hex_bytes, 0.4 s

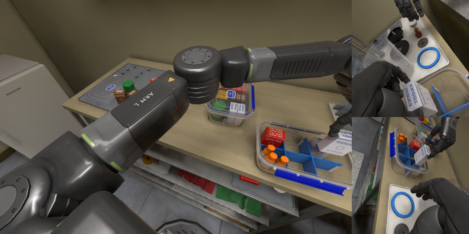R 633 316 11, -1 100 0, -66 -1 75, 96, tips 15 -12 123, 21 106 124, 4 106 125, -13 107 122, -28 104 102. L 436 331 226, 1 100 0, -95 1 30, 31, tips 15 -19 125, 15 -87 125, 6 -43 74, -10 -40 66, -21 -39 60. Base. Head 34 43. Camera 1337, -3 73 68, 100 5 0

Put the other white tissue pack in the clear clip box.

8008008008008008000008008008008008008008008008008008008008008008007F07F08F68337FA824B68800800800800800800800800800800800800800800800800800800800800
